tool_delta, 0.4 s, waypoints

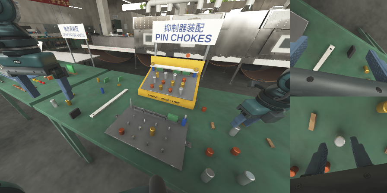R 377 304 254, -1 99 17, 100 0 8, 43. L -294 167 254, 0 100 0, -99 0 10, 110. Base. Head 6 34. Camera 1227, 0 57 82, 100 0 0

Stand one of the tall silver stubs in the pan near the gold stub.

R494501535501500500492 L500500500 B500500500 E500500
